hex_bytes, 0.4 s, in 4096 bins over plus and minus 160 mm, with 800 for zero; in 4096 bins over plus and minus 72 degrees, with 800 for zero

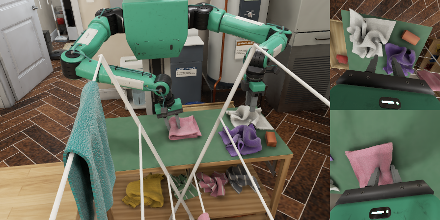R 13 669 944, 19 98 1, -98 19 -9, 34. L 331 570 937, 0 100 0, 8 0 -100, 41. Base. Camera 1531, -2 53 85, 100 4 0

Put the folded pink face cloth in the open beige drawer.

7FF7BF80B850805802C31800800800800800800A0E800800800
